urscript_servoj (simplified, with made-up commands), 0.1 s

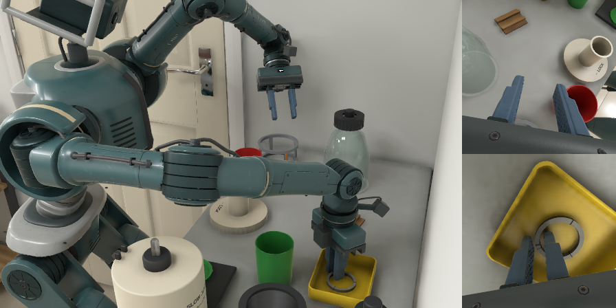R joints 98 20 -118 68 -72 70 7, 567 -140 17, 0 0 -100, 58 -81 0, 15. L joints 137 -19 134 113 79 90 -145, 432 232 188, 19 -64 -74, -96 -30 1, 38. Torso joints 314. Base. Camera 535 -954 697, -18 87 -46, 98 18 -4
right: servoj([1.7136, 0.3487, -2.0645, 1.1831, -1.2636, 1.2181, 0.1268])
right: rq_move(221)
left: servoj([2.3870, -0.3309, 2.3458, 1.9639, 1.3765, 1.5737, -2.5223])
left: rq_move(167)
set_torso([0.314])
set_base([0.000, 0.000, 0.0000])

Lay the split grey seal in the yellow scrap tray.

right: servoj([1.7227, 0.3514, -2.0614, 1.1880, -1.2610, 1.2261, 0.1282])
right: rq_move(205)
